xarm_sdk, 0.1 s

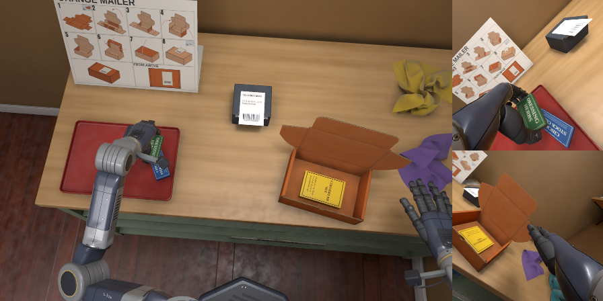R 481 -203 1067, 25 9 -97, 91 32 26, 28, tips 55 104 75, 27 143 97, 5 150 106, -18 144 97, -40 123 85. L 462 504 952, 0 1 -100, -99 -16 0, 76, tips 16 -4 125, 21 -96 127, 4 -94 125, -12 -94 121, -27 -91 108. Base. Camera 191 168 1941, 32 12 -94, 37 -93 1
right.set_servo_cartesian([481.0, -203.1, 1067.4, 164.9, 0.0, 109.3])
right.set_gripper_position(246)
right.move_thumb(55.4, 104.0, 74.6)
right.move_index(26.8, 143.4, 97.0)
right.move_middle(4.6, 150.0, 106.3)
right.move_ring(-18.0, 144.5, 97.2)
right.move_little(-40.1, 123.4, 84.9)
left.set_servo_cartesian([461.6, 504.0, 952.3, -180.0, 0.4, -80.8])
left.set_gripper_position(670)
left.move_thumb(15.9, -4.4, 124.6)
left.move_index(21.0, -96.4, 127.0)
left.move_middle(4.0, -93.9, 125.4)
left.move_ring(-12.4, -93.6, 121.4)
left.move_little(-26.7, -91.0, 108.5)
base.move(0.0, 0.0, 0.0)

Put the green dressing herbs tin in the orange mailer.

right.set_servo_cartesian([481.1, -203.1, 1067.3, 164.8, 0.0, 109.3])
right.set_gripper_position(244)
right.move_thumb(54.9, 103.7, 74.9)
right.move_index(27.0, 143.5, 97.1)
right.move_middle(4.6, 153.1, 102.2)
right.move_ring(-17.9, 144.5, 97.6)
right.move_little(-40.1, 123.7, 84.4)
left.set_servo_cartesian([471.3, 453.0, 956.5, -180.1, 0.3, -81.7])
left.set_gripper_position(540)
left.move_thumb(13.0, -26.5, 123.6)
left.move_index(21.0, -92.4, 128.0)
left.move_middle(4.2, -84.6, 125.2)
left.move_ring(-11.9, -89.1, 121.5)
left.move_little(-27.4, -94.3, 107.2)
